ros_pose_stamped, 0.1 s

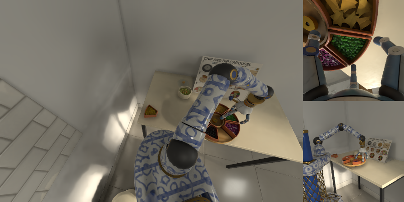R 201 -512 77, -2 4 -100, -9 -99 -4, 126, tips 0 -90 144, 53 31 147, -53 31 147. Base. Camera 9 131 775, 55 -16 -82, -27 -96 0
pose: {position: {x: 0.2005, y: -0.5119, z: 0.0768}, orientation: {x: -0.999, y: 0.047, z: 0.010, w: 0.020}}
gripper: {position: 0.1260}
thumb: {thumb_x: 0.0000, thumb_y: -0.0900, thumb_z: 0.1435}
index: {index_x: 0.0534, index_y: 0.0311, index_z: 0.1467}
middle: {middle_x: -0.0528, middle_y: 0.0308, middle_z: 0.1472}
base: {forward: 0.0000, left: 0.0000, turn_left: 0.000}

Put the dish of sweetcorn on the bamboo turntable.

pose: {position: {x: 0.2040, y: -0.5036, z: 0.0975}, orientation: {x: -0.999, y: 0.029, z: 0.010, w: 0.020}}
gripper: {position: 0.1244}
thumb: {thumb_x: 0.0000, thumb_y: -0.0870, thumb_z: 0.1445}
index: {index_x: 0.0538, index_y: 0.0307, index_z: 0.1469}
middle: {middle_x: -0.0534, middle_y: 0.0309, middle_z: 0.1463}
base: {forward: -0.0001, left: 0.0000, turn_left: 0.000}
